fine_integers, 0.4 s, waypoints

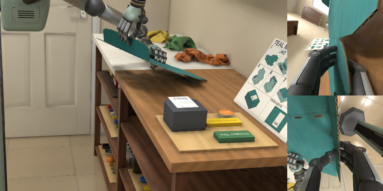R 461 -27 1094, -15 17 -97, -93 -35 8, 0, tips 0 -2 144, 23 12 146, 0 13 145, -23 14 146. L 653 180 944, 6 -99 -11, -39 8 -92, 0, tips 0 11 144, 23 -3 145, 0 -4 145, -23 -5 146. Base. Camera 72 -1895 1489, 23 92 -32, 97 -22 5
46071,-2739,109415,-25163,17598,3365,0,0,-187,14356,2303,1165,14618,0,1309,14523,-2303,1408,14582,65272,18016,94426,4974,-21378,19316,0,0,1148,14395,2303,-294,14550,0,-400,14538,-2303,-510,14554,0,0,0

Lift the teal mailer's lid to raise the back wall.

44674,-3319,103297,-25264,17723,3519,0,0,1619,13257,2303,-177,14080,0,225,14072,-2303,232,14114,64714,17845,95645,1168,-25768,20028,0,0,-1100,13145,2303,875,13969,0,679,14013,-2303,730,13912,2,-13,2
